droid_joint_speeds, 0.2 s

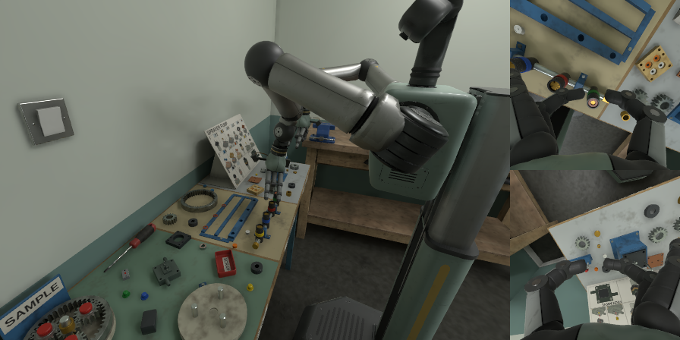R joints 130 59 -129 113 -79 16 53, 470 -363 175, 0 -1 -100, 8 100 -1, 22, tips 0 -21 129, 23 102 129, 0 19 130, -23 102 129. L joints 115 4 -120 111 -64 6 -45, 464 24 95, 16 11 -98, 54 -84 -1, 27, tips 0 23 129, 23 -102 129, 0 -22 130, -23 -103 129. Torso joints 719. Base. Camera 120 790 553, 43 -80 -42, -88 -48 3

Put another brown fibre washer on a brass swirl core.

[0.01, 0.02, 0.00, 0.01, 0.00, -0.01, -0.01, 0.82, 0.000, 0.000, 0.000, 0.000, 0.000, 0.000, 0.000, 0.000, 0.000, 0.000, 0.000, 0.000, -0.13, 0.38, -0.33, -0.51, 0.37, 0.20, -1.43, 0.79, 0.000, 0.000, 0.000, 0.000, 0.000, 0.000, 0.000, 0.000, 0.000, 0.000, 0.000, 0.000, 0.000, 0.000, 0.000, 0.00]
